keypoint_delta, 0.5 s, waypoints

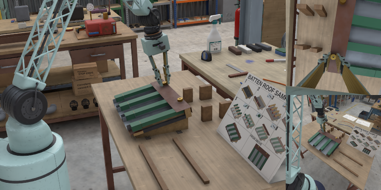R 69 674 1804, 17 98 5, -94 18 -28, 23. Base. Camera 816, -2 38 92, 100 6 0

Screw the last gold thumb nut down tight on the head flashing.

R500500500490503474509497526 B500500500
